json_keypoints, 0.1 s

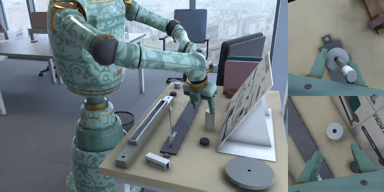R 590 -178 114, 12 39 -91, 95 -30 -1, 58. L 499 205 73, 24 35 -91, 81 -58 -1, 34. Base. Camera 743 -1126 559, -35 85 -38, 93 37 -4
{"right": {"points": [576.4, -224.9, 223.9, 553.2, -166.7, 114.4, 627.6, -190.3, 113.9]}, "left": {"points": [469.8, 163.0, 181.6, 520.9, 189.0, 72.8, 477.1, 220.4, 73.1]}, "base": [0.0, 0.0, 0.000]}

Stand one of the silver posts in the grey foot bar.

{"right": {"points": [576.4, -224.6, 224.1, 553.1, -166.4, 114.6, 627.6, -190.0, 114.0]}, "left": {"points": [469.5, 164.0, 180.1, 530.3, 183.0, 71.1, 467.0, 228.5, 71.6]}, "base": [0.0, -0.1, 0.000]}
